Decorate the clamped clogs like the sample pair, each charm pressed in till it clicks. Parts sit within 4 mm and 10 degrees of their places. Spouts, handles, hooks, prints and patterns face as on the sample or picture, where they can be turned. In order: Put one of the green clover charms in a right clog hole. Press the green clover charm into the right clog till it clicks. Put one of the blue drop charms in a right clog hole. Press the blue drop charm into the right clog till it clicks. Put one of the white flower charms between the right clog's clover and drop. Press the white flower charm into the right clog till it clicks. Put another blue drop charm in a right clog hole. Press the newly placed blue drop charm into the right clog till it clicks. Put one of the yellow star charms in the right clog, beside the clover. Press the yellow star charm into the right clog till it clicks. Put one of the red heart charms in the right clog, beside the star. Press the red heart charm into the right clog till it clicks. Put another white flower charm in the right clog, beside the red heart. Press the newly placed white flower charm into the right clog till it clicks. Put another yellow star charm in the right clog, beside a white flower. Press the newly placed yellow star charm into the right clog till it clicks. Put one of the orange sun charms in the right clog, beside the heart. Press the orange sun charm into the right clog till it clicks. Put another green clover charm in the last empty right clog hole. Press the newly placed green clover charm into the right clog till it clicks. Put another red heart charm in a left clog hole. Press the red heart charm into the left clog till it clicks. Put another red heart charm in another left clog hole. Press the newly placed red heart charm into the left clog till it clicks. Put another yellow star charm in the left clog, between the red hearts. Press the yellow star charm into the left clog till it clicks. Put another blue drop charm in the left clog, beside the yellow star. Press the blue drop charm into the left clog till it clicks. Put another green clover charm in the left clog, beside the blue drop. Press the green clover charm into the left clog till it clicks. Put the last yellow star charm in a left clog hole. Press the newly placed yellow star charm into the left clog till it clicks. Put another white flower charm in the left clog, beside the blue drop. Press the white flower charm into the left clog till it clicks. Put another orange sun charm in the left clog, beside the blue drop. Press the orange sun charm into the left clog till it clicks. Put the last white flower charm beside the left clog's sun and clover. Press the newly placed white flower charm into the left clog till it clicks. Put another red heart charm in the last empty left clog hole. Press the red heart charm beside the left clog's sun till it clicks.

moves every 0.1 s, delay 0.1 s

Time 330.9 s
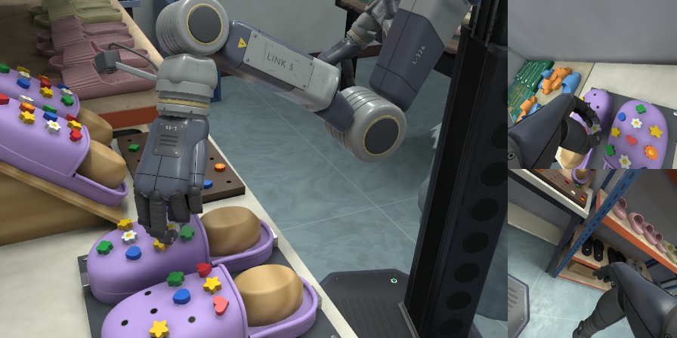C531 R549628561500600500400500491096t515488623i521606624m504606625r487607622l472604602e573574492 L475598375505599516522483596013t515469624i523441625m506440625r490457556l478458551e539582419

L514501451503496499500
L514507458503496499500
L512511467502497499500t501492498
L507512483501498499500t501491498m500505498r500500499l500500499
L503511498t501492498
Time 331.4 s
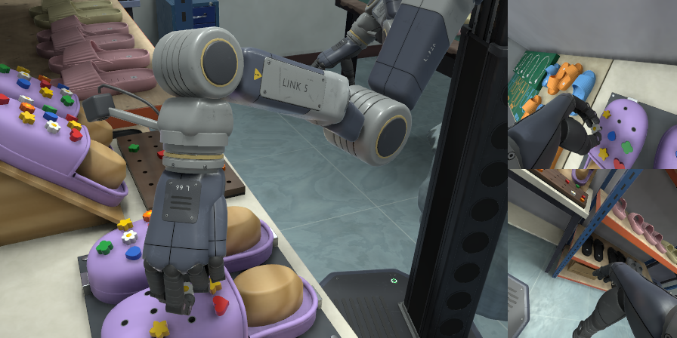C531 R550628561500600500400500491096t515488623i521606624m504606625r487607622l472604602e573574492 L481601352506597522516477596013t515469624i523441625m506440625r490457557l479458552e539578410

L501506504500499500500t500493499m500504499
L501502503
Lt500493498l500500501
Li500502500
hold
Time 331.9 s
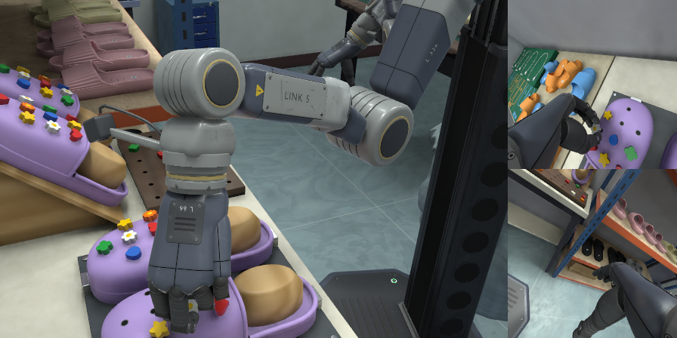C531 R549628561500600500400500491096t515488623i521606624m504606625r487607622l472604602e573574492 L482604352507597523514477596013t515469625i523441625m506439626r490458557l478458551e539579411

L501502502499498500500t500494498r500500501l501501501
L501505502499497499500t500495499m500504498r500500502
L500506502t500496499i500502499r500501502l501501501
L500505502500499500500i500501499r500501502l500500502
L501504502m500503499
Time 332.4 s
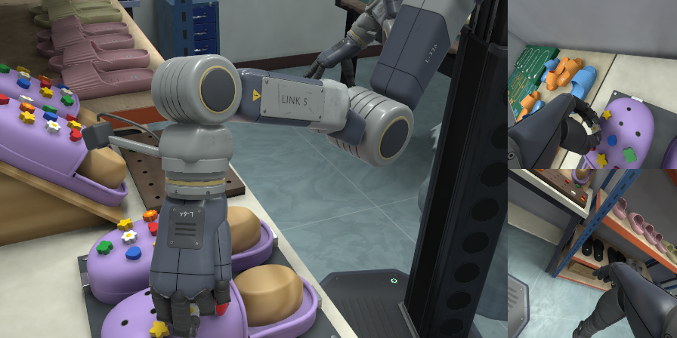C531 R549628561500600500400500491096t515488623i521606624m504606625r487607622l472604602e573574492 L482606353507597522512477597014t515469624i524442626m507440625r490458558l479459553e539579411

L502502502t500496499m500502499l500500501
L501502502t500499500m500501500l500500499
L501501502t500501500i500499500m500499500r500500499
Lt500502500i500498500m500498500
L501498501t500503500i500496501m500497500
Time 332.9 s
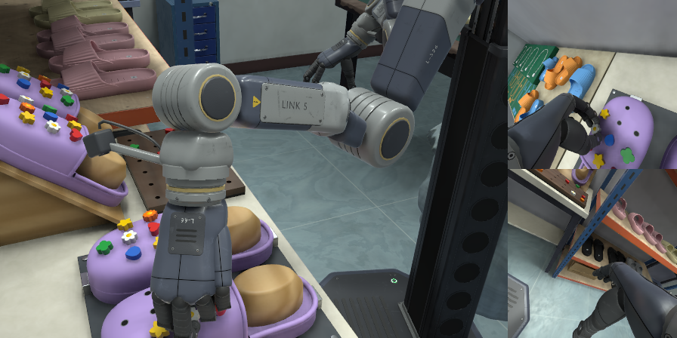C531 R550628561500600500400500491096t515488623i521606624m504606625r487607622l472604602e573574492 L482608353507597522511477597015t514470624i524441625m507439626r490459559l478459553e540580412

Lt500504500i500496500m500496500
Lt500502500i500495500m500496500r500500501l501500501
Li500496500r500500502l501502503
hold
Lt501499500r500500502l500502503
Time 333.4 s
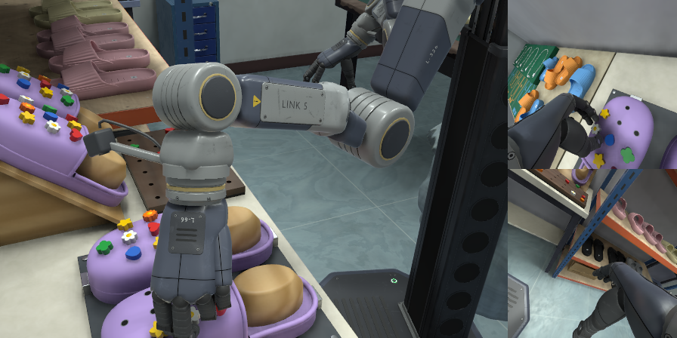C531 R550628561500600500400500491096t515488623i521606624m504606625r487607622l472604602e573574492 L482608353507597522511477597024t514474624i524435625m507434625r490459560l479460554e540580412

Lr500500502l500500502
hold
Lr500500502l501500502
Lr500500502
Lr500500502
Lr500500502l500499501
hold
L501495500499500500500r500501501
L500488498497500500500r500501501
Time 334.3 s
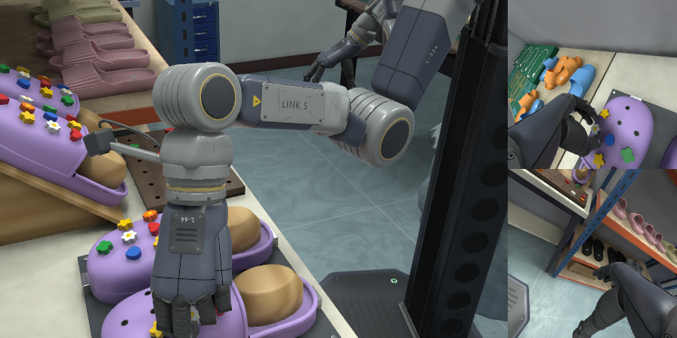C531 R549628561500600500400500491096t515488623i521606624m504606625r487607622l472604602e573574492 L482608353507597522511477597024t515473624i524434626m507434625r490459565l479461559e540580412

L499488492495500501500t500503500i500496500m500497500
L499495485494501501500
L500503486t500503500i500497500
L501508495498500500500
L502515503
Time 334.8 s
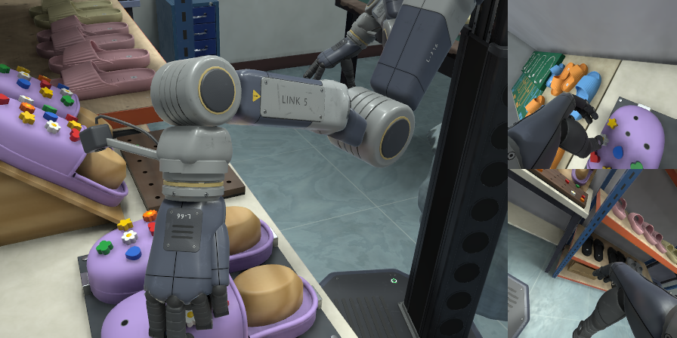C531 R550628561500600500400500491096t515488623i521606624m504606625r487607622l472604602e573574492 L481605347506599515512484598030t515475624i524430626m507431625r490460566l479461559e540579410

L502522507
L503526508
L504526507
hold
L503526503t502505503
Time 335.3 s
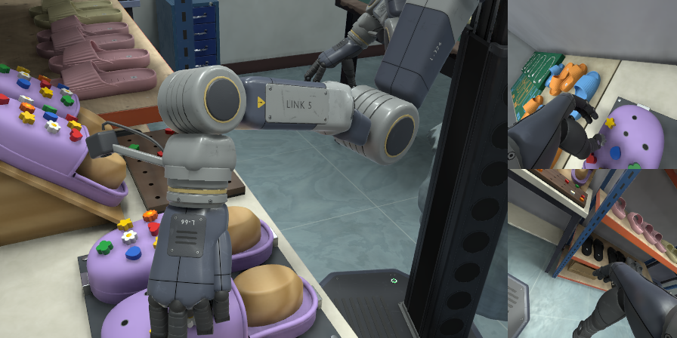C531 R550629562499600500400499491096t515488623i521606624m504606625r487607622l472604602e573574492 L481607348504599514512486598027t514472622i524430626m507431626r490460566l479461559e541580411

Lt502506503
L503515501t503506503
L501495497t503507503
L500481499499502499500t501504502i500502500m499502500
L499474510497507502500t500494499i499505499m499505499r500500499l500500499
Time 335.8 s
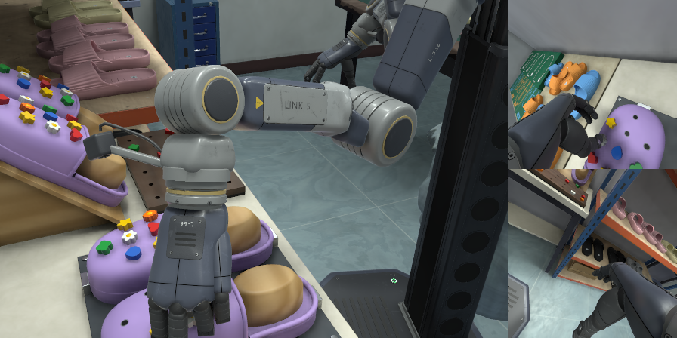C531 R550629561500600500400500491096t515488623i521606624m504606625r487607622l472604602e573574492 L481607348506599516512483598030t516475625i524430626m507431626r490460566l479461559e540579411

L502479528498510502500t499496499i500502500m500502500r499500500l500501500
L503488544498511502500
L502496552499511502500l500500501
L502500553499511502500
L502501553499511502500r501500500
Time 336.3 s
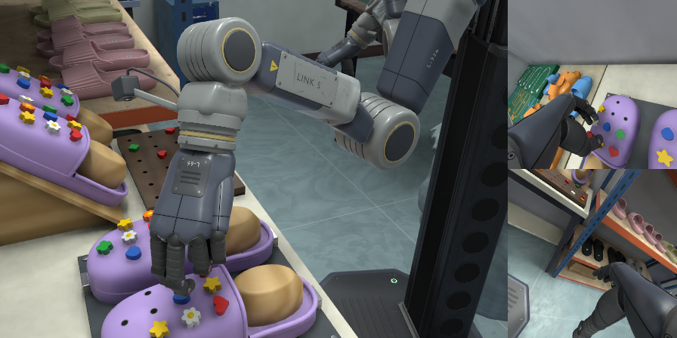C531 R550628561500600500400500491096t515488623i521606624m504606625r487607622l472604602e573574492 L481599367504599511531488594026t515474624i524433625m507433625r489460566l478461560e547586420

L502502554499511502500
L502502554499511501500
L502503553499512501500
L502504553500511501500
L502505553500511501500
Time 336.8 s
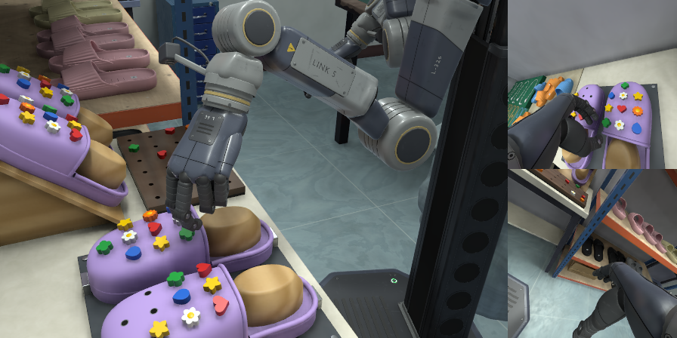C531 R550628561500600500400500491096t515488623i521606624m504606625r487607622l472604602e573574492 L482600396503600508551492586026t515474624i524433625m507433625r490460566l478461560e558592430

L502505552499511502500
L502506552499511502500
L502507553499511501500
L502507553499511501500
L503508552499511501500
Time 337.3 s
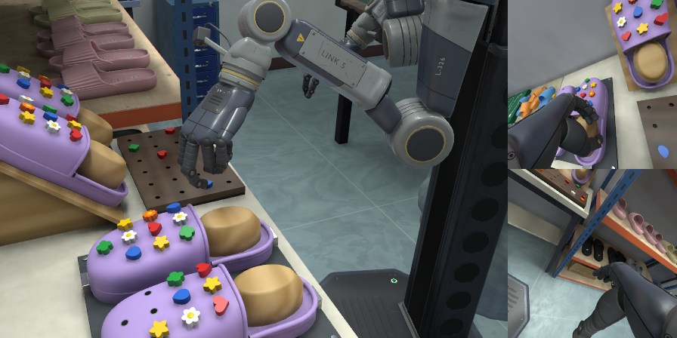C531 R550628561500600500400500491096t515488623i521606624m504606625r487607622l472604602e573574492 L483603422502600505567495574026t515474624i524433625m507433625r490460566l478461560e565593435

L503509552499511501500
L502511551499511501500
L502512551499512501500
L502516546499512501500
L502521537499511501500
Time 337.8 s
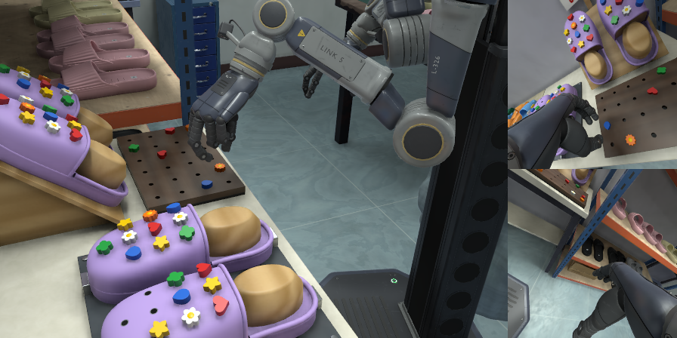C531 R549628561500600500400500491096t515488623i521606624m504606625r487607622l472604602e573574492 L484609451501600502581498558026t515474624i524433625m507433625r490460566l478461560e568594436

L502521523499509501500
L502517510500506501500
L501511502500504500500
hold
hold
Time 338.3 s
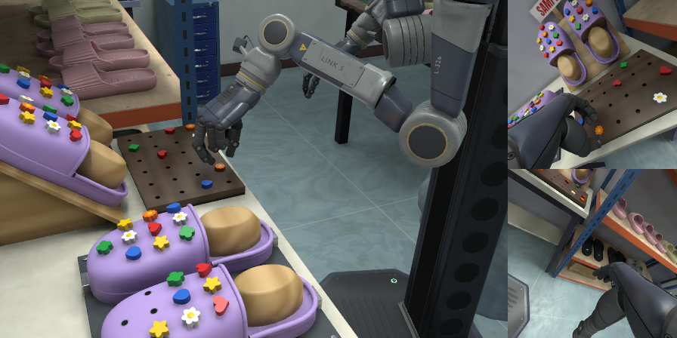C531 R550628561500600500400500491096t515488623i521606624m504606625r487607622l472604602e573574492 L484619462500600500589500545026t515474624i524433625m507433625r490460566l478461560e572594436

hold
hold
hold
L501500499
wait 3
L501506499
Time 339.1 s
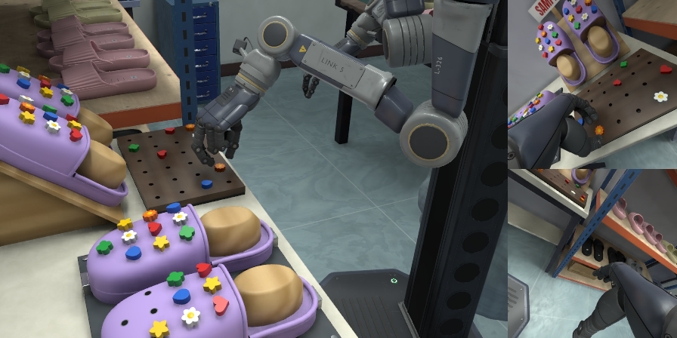C531 R549628561500600500400500491096t515488623i521606624m504606625r487607622l472604602e573574492 L484619461500600500589500546026t515474624i524433625m507433625r490460566l478461560e572594436

L501511500t500496500i500505500m500505500
L501510500t500495500
L501506500t500495500i500506500m500506500
L501503500t500495500i500506500m500506500
Lt499500500i500506500m500501500
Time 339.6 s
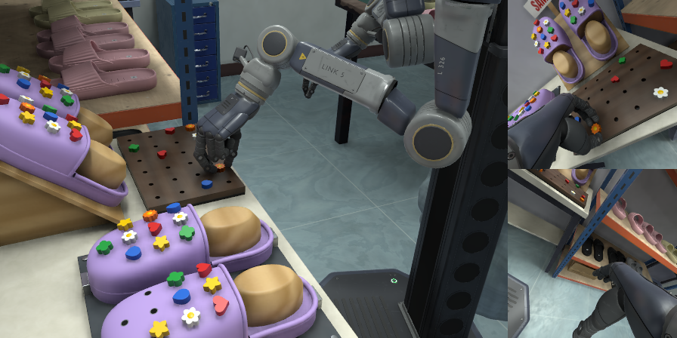C531 R549628561500600500400500491096t515488623i521606624m504606625r487607622l472604602e573574492 L484623461500600500589500545017t516470625i524438626m507438626r490460566l478461560e574594436

L501500500t500498499i500502499m500502499
Lt500493498i499502499m499503498r500500499l500500499
Lt501490497m499504498r500500497l501500497
Lt501491498i499502499
Lr500500497
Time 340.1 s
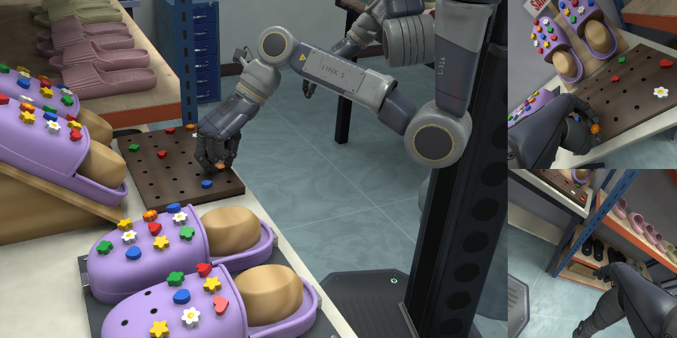C531 R549628561500600500400500491096t515488623i521606624m504606625r487607622l472604602e573574492 L484623461500600500589500546015t515469624i524440625m506439625r490460565l479461559e574594436

L501498500i499503499r500500497l500500497
L501496500t500493498
L500492500r500500497
L500486500500501500500l500499498
L500477496500504500500
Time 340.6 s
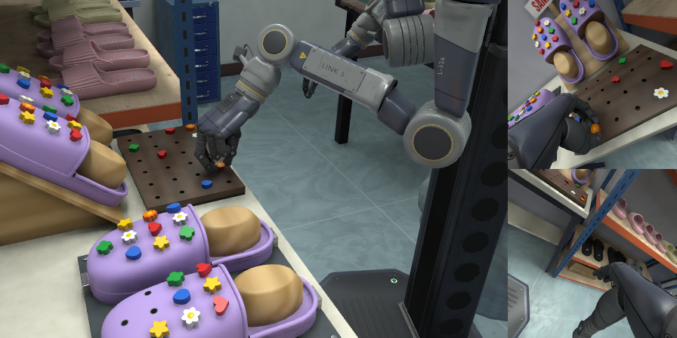C531 R549628561500600500400500491096t515488623i521606624m504606625r487607622l472604602e573574492 L484621461500600500589500545014t516469624i523440625m506439625r491460560l479461555e572594436

L499470490501507499500r499499498
L497471474501509498500
L495476458501509498500l500499499
L494482449501509498500
L493485448501509498500t500492498i500504499m500505498r500498499
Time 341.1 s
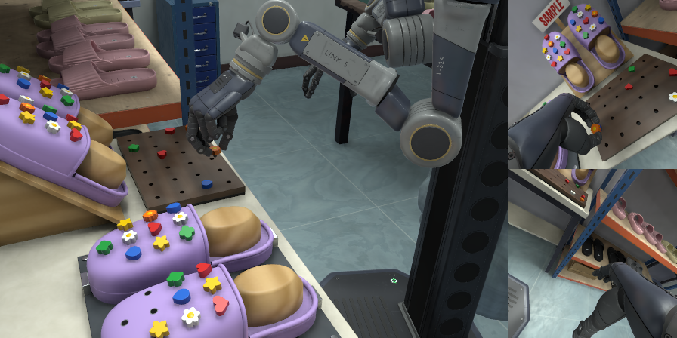C531 R549628561500600500400500491096t515488623i521606624m504606625r487607622l472604602e573574492 L482608450503600501594497534014t516469624i523440625m506439625r490459558l478459553e571594436

L493486448501509499500t500491498l500499499e487499491
L493488448501509499500t500490497i499505498m500506498r500499499
L493490447501509498500i499504499r500499499l500500499
L493490447501509498500
L493492447500509499500r500499499
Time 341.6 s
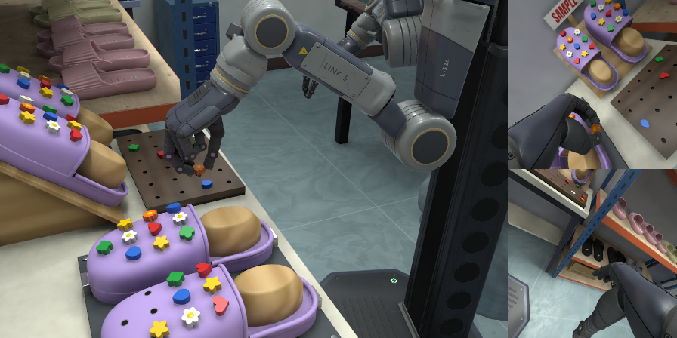C531 R549628561500600500400500491096t515488623i521606624m504606625r487607622l472604602e573574492 L478601421507600503598493517013t515468624i524441625m506439625r490458557l478458552e562593431

L494493447501509499500
L493495447501509499500
L493496447501509499500
L493497447501509499500
L493499447501509499500
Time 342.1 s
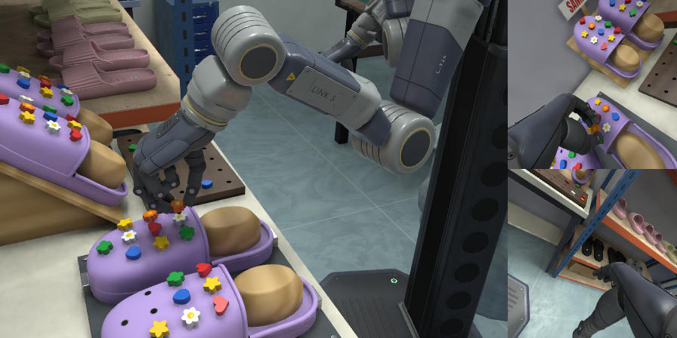C531 R549628561500600500400500491096t515488623i521606624m504606625r487607622l472604602e573574492 L474598391510599504600490500013t515468624i524441625m506439626r490457556l478459551e550587418

L493501447501509499500
L494502448501508499500
L495506455502508499500
L497512464501508499500
L500514481501507499500
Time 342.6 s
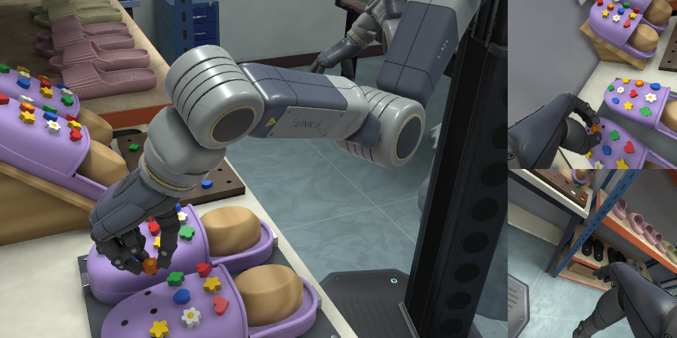C531 R549628561500600500400500491096t515488623i521606624m504606625r487607622l472604602e573574492 L470600363513599506598488483013t515468624i524441625m506439626r490457556l478459551e540573400

L502512496500504500500
L502506502t499493498m500505498
L502502502t499494499i500503499
L501499501500500500500r500500501
hold
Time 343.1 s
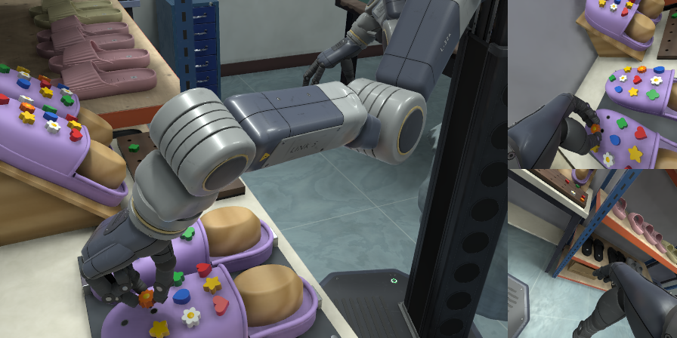C531 R550628561500600500400500491096t515488623i521606624m504606625r487607622l472604602e573574492 L470605358514599506596488476014t515469624i524441625m506439626r490457556l478459551e539570397

Lt500493498i499502499l501500501
hold
hold
L501499502
L501499502
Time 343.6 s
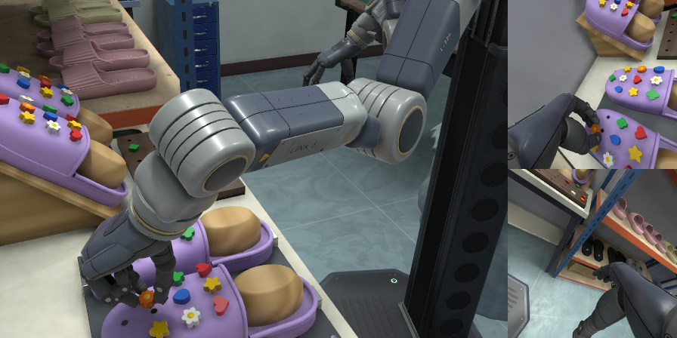C531 R549628561500600500400500491096t515488623i521606624m504606625r487607622l472604602e573574492 L470605357515599506596487476014t515469624i524441625m506439625r490457557l478459552e539570397

L501499502
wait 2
L502502502500502500500
L503505503500503500500t500495499i500501500m500503499r500501501
L503506502l500501501
L502505501t500496499r500501502
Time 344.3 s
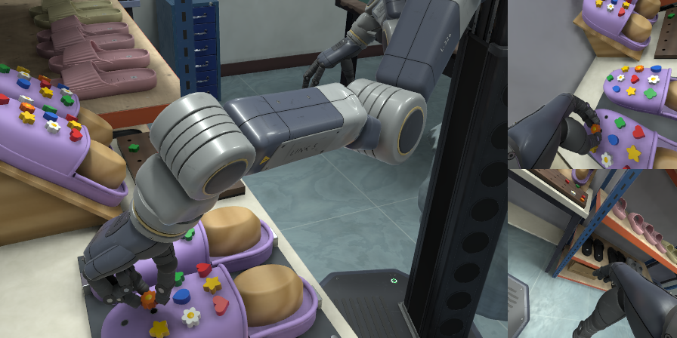C531 R549628561500600500400500491096t515488623i521606624m504606625r487607622l472604602e573574492 L470607358515599506596487473014t515469624i524441625m506439626r490457558l479459552e539571397

L501504501l500501502
L501503502t500497499m500503499
L502502502t500499500i500501500m500501500r500500499l500499500
L501501501t500501500i500499500m500499500l500499499
Lt500502500i500497500m500498500
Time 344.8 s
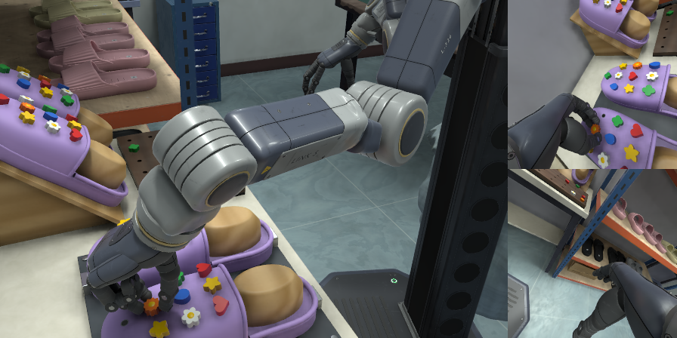C531 R549628561500600500400500491096t515488623i521606624m504606625r487607622l472604602e573574492 L470609358515599506596487473015t515470625i524441625m506438626r490458559l478459554e540571398

L501498501t500503500i500496500m500496500
Lt500504500i500495500m500495500
Lt500502500i500495500r500500502l500501501
Ll501502503
Ll500501502
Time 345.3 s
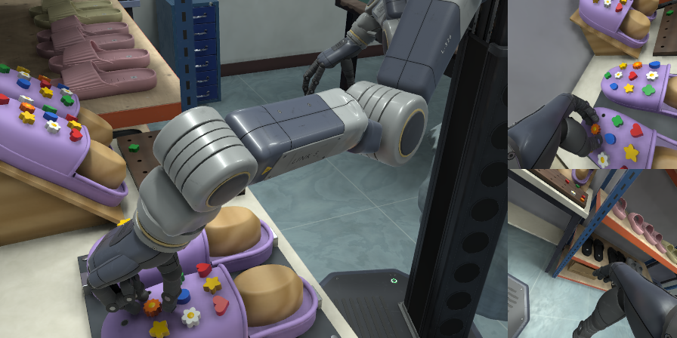C531 R549628561500600500400500491096t515488623i521606624m504606625r487607622l472604602e573574492 L470609358515599506596487473025t514474625i524435625m506433626r490458559l478459553e540571398

L500497501r500500502l500500502
L499492501501500502500l500500502
L496487501501500504500t501502500i500497500m500498499r500500502
L489490502501499505500r500500502l501500502
L483497504501499505500
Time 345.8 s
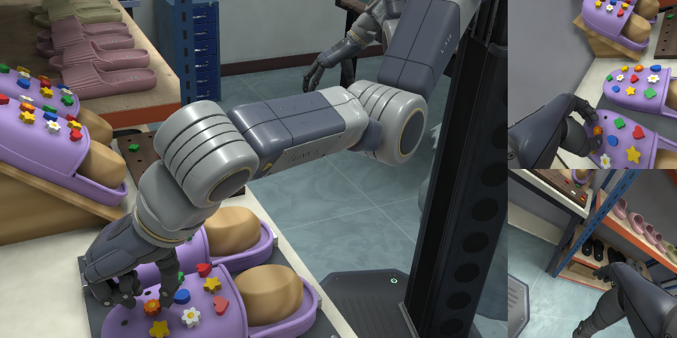C531 R550628561500600500400500491096t515488623i521606624m504606625r487607622l472604602e573574492 L469605358511599507596491473028t515474624i524432625m506432625r490458562l478461557e539570398

L489505504501500503500t500501500r500500502l500500502
L498511503
L504518502l500500501
L506524503r500501501
L506526503
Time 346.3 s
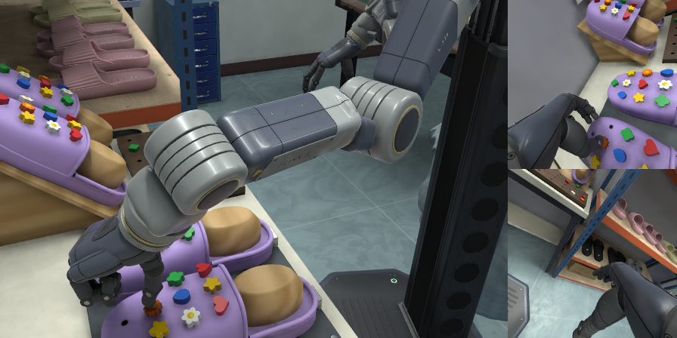C531 R550628561500600500400500491096t515488623i521606624m504606625r487607622l472604602e573574492 L464608359507599508596496474029t516475624i524431625m506431625r490458564l478461559e538570398

Lt498503501
Lt499505502r500501501
Lt499506502
L502521503t498507503
L500504503t497507503
